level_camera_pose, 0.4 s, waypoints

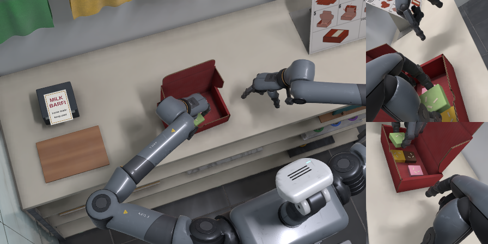R 375 1667 703, 6 98 -18, -90 13 41, 71, tips 17 -12 122, 29 106 123, 6 44 75, -13 40 67. L 155 1681 642, 3 100 3, -77 4 -64, 24, tips 16 -16 124, 25 -69 125, 6 -44 65, -13 -42 59. Base. Camera 1779, 6 94 34, 100 -6 0
R594917426506598482410513541071t500500500i500500500m500500500r500500500 L539920411503600503423504436024t500500500i500500500m500500500r500500500 B500500500

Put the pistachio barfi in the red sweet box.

Ri500499500m500500499 L551931418503600502410504456009t501493500i500506499
